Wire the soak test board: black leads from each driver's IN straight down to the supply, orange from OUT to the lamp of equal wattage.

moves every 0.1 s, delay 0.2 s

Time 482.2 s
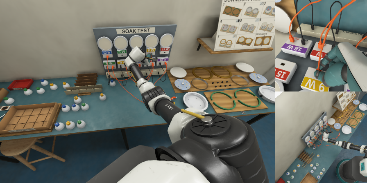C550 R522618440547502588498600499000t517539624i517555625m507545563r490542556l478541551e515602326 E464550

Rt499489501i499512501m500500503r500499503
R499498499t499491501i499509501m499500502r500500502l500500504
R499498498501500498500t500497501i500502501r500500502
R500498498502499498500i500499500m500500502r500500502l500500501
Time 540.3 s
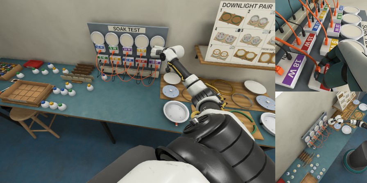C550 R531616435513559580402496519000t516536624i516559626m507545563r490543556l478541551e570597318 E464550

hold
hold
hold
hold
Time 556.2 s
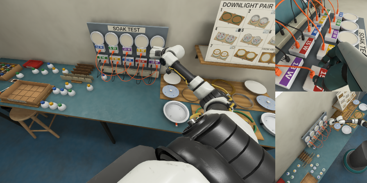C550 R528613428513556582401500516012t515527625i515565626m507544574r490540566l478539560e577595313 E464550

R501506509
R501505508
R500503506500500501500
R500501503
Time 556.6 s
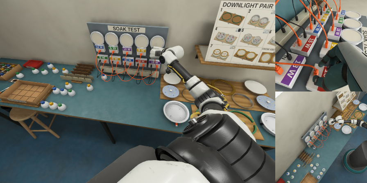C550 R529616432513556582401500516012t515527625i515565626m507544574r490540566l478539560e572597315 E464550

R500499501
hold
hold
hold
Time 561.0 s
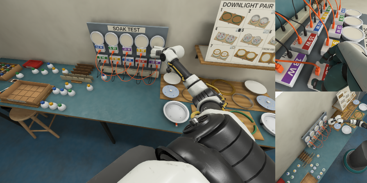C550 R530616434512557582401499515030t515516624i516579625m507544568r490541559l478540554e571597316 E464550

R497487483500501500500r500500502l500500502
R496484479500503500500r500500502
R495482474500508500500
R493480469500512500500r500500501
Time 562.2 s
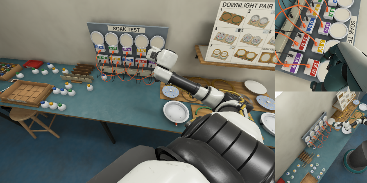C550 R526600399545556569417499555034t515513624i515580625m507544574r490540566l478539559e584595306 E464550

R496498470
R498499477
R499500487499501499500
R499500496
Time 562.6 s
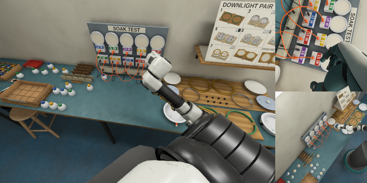C550 R526599384556556560427498569034t515513624i515580625m507544574r490540566l478539559e568615299 E464550

hold
hold
hold
hold
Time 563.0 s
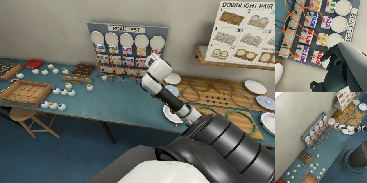C550 R526599381557557560428500569034t515513624i515580625m507544574r490540566l478539559e566616298 E464550

R497499500
R496499500
hold
hold
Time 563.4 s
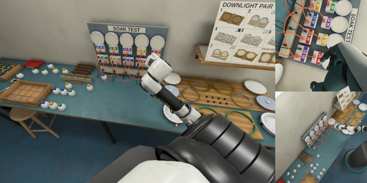C550 R526599381557557559428500569034t515513624i515580625m507544574r490540566l478539559e565617298 E464550

hold
hold
hold
hold
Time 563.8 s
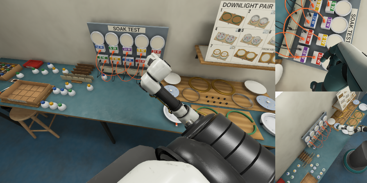C550 R526599381557557559428500569034t515513624i515580625m507544574r490540566l478539559e564618298 E464550

hold
hold
hold
hold
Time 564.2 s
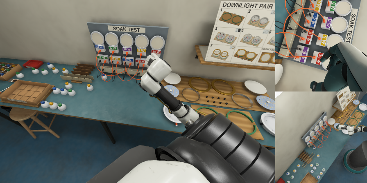C550 R526599381557557559428500569034t515513624i515580625m507544574r490540566l478539559e564618298 E464550

hold
hold
hold
hold
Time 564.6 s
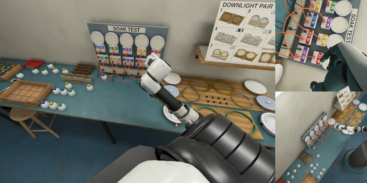C550 R526599381557557559428500569034t515513624i515580625m507544574r490540566l478539559e564618298 E464550

done
